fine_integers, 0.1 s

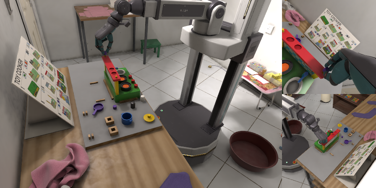R 666 -140 1030, 0 -1 -100, 99 -11 0, 9, tips 15 35 121, 24 61 123, 5 58 122, -8 29 64, -17 31 56. Base. Camera 1080 712 1473, -49 -62 -61, -81 59 4
66560,-13976,102966,23339,20961,-77,893,1543,3521,12133,2401,6064,12251,549,5765,12247,-753,2894,6417,-1676,3114,5645,0,0,0

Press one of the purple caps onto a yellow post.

66555,-14192,102512,23346,20962,32,0,1704,5130,11466,2273,5272,12033,582,4871,11811,-780,2914,6319,-1665,3120,5746,0,1,0
